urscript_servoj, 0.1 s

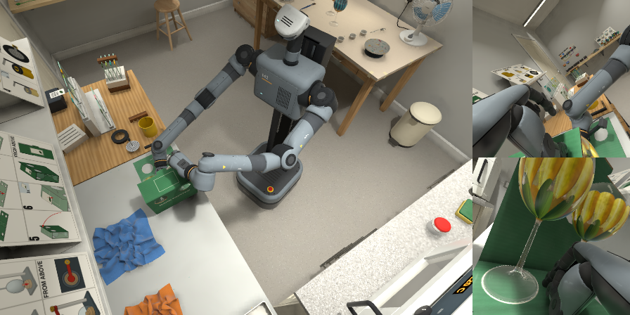R joints 48 23 -20 41 105 -49 -64, 742 -117 11, 18 56 -81, 66 54 52, 0, tips 24 44 80, 24 49 124, 6 44 75, -13 40 67. L joints 63 16 -20 63 92 -73 -52, 671 -82 252, 3 -51 -86, -4 86 -51, 30, tips 19 -14 123, 26 -77 125, 6 -43 75, -13 -40 67. Torso joints 634. Base. Camera 900 463 1169, -39 -36 -85, -68 73 0
servoj([0.8399, 0.4063, -0.3477, 0.7079, 1.8315, -0.8563, -1.1107]) # right
rq_move(255) # right
set_thumb([0.024, 0.044, 0.080]) # right
set_index([0.024, 0.049, 0.124]) # right
set_middle([0.006, 0.044, 0.075]) # right
set_ring([-0.013, 0.040, 0.067]) # right
servoj([1.1080, 0.2722, -0.3411, 1.0929, 1.6064, -1.2695, -0.9090]) # left
rq_move(175) # left
set_thumb([0.019, -0.014, 0.123]) # left
set_index([0.026, -0.077, 0.125]) # left
set_middle([0.006, -0.043, 0.075]) # left
set_ring([-0.013, -0.040, 0.067]) # left
set_torso([0.634])
set_base([0.000, 0.000, 0.0000])

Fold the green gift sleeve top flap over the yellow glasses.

servoj([0.8494, 0.3975, -0.3446, 0.6803, 1.8322, -0.8605, -1.1256]) # right
set_index([0.024, 0.051, 0.125]) # right
set_middle([0.006, 0.043, 0.075]) # right
servoj([1.0798, 0.2349, -0.3228, 1.0955, 1.6202, -1.2243, -0.9424]) # left
rq_move(180) # left
set_thumb([0.017, -0.016, 0.123]) # left
set_ring([-0.013, -0.040, 0.066]) # left
set_base([0.000, 0.000, 0.0002])
